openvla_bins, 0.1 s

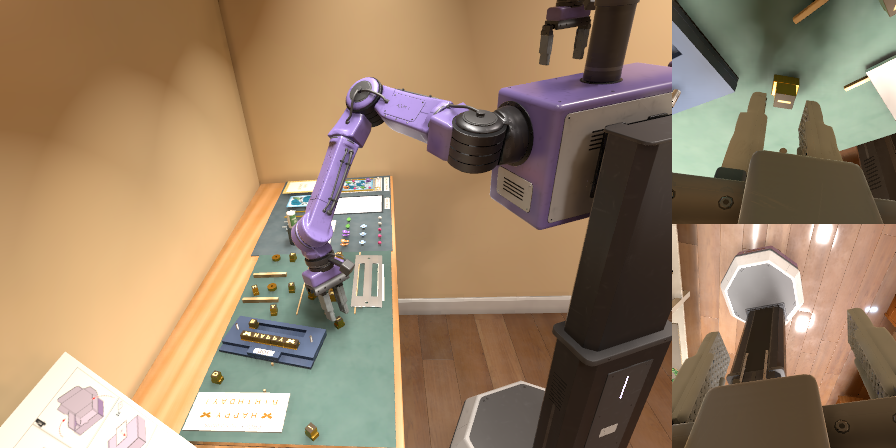R 602 -446 1091, 11 86 50, 96 -23 18, 94. L 2 209 981, 27 92 29, 80 -38 45, 28. Base. Camera 729, -11 -86 -50

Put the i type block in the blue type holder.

128 128 128 128 128 128 255 129 129 127 136 124 133 76 128 128 128
